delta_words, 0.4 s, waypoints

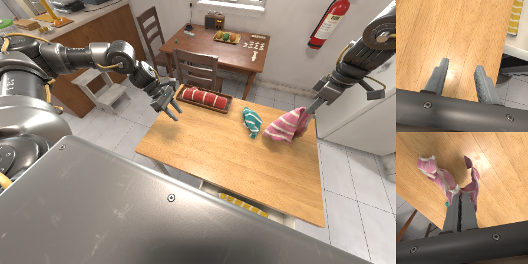R 423 373 336, -1 100 -3, -73 -3 -68, 2. L -94 468 392, 54 82 -21, -30 -5 -95, 41. Base. Camera 1521, 0 84 54, 100 0 0

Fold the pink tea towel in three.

R left 10 up 63 near 20 tipaway 0 close 1 L left 1 tipaway 0 B500500500
